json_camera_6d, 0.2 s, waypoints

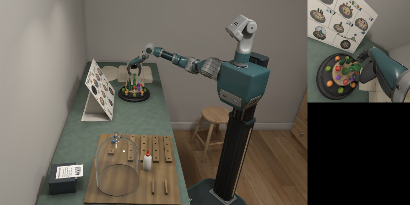R -141 -209 1983, -5 86 50, -98 -14 15, 46, tips 15 16 124, 24 77 125, 6 78 126, -10 41 64, -22 40 56. Base. Camera 965, 6 -87 -49
{"arm": {"position": [-0.141, -0.209, 1.983], "rotation": [-0.204, 0.482, -0.852, -0.978, -0.141, 0.154], "gripper": 0.046, "thumb": [0.015, 0.016, 0.124], "index": [0.024, 0.077, 0.125], "middle": [0.006, 0.078, 0.126], "ring": [-0.010, 0.041, 0.064], "little": [-0.022, 0.040, 0.056]}, "base": [0.000, 0.000, 0.000]}

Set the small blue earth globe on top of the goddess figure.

{"arm": {"position": [-0.141, -0.216, 1.974], "rotation": [-0.204, 0.481, -0.852, -0.978, -0.141, 0.154], "gripper": 0.046, "thumb": [0.015, 0.016, 0.124], "index": [0.024, 0.076, 0.125], "middle": [0.006, 0.078, 0.126], "ring": [-0.010, 0.040, 0.065], "little": [-0.021, 0.040, 0.058]}, "base": [0.000, 0.000, 0.000]}
